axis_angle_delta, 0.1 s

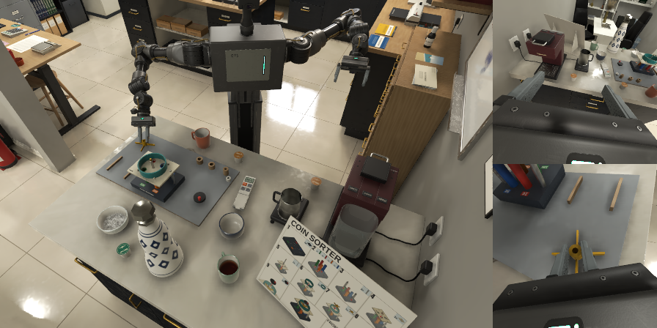R 304 -548 41, 77 -4 -64, -5 -100 0, 23. L 338 432 361, 84 -41 -36, -46 -88 -8, 110. Base. Camera 1453 -108 1090, -67 5 -74, 8 100 0

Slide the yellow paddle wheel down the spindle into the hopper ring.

right position: 0.0 0.0 0.2; gripper: 0.0
left position: 0.0 0.0 0.0
base: 0.0 0.0 0.0
